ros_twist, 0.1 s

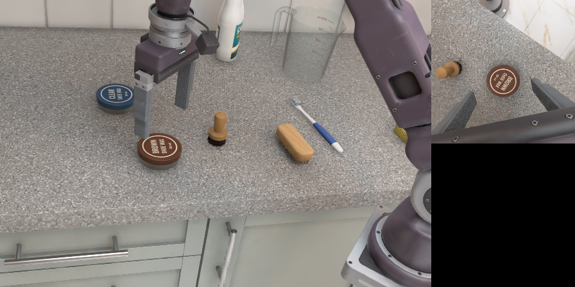R 555 -9 1004, 0 0 -100, 0 100 0, 102. Camera 148 602 1526, 35 -71 -61, -84 -53 13

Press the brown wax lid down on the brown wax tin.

twist: {linear: {x: 0.001, y: -0.001, z: 0.118}, angular: {x: 0.00, y: 0.00, z: 0.00}}
gripper: {position: 0.110}
